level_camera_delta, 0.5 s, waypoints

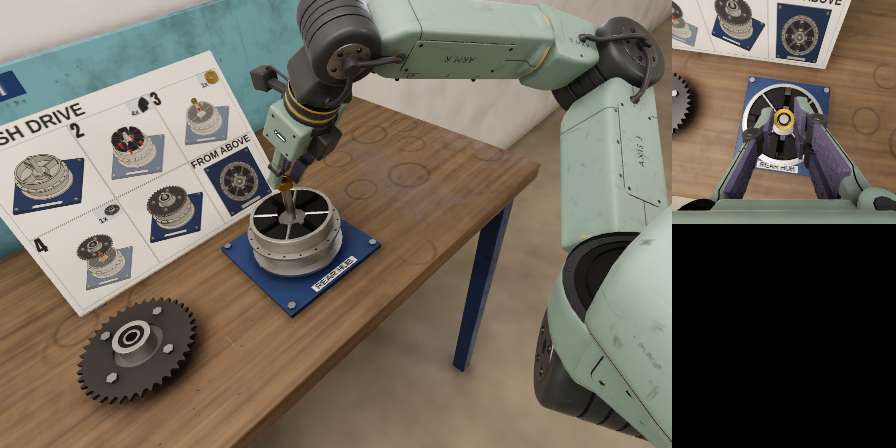R -111 322 472, -41 84 34, 63 -1 78, 22. Base. Camera 492, -7 67 73, 99 10 0

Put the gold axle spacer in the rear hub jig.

R500547500500500500493 B500500500
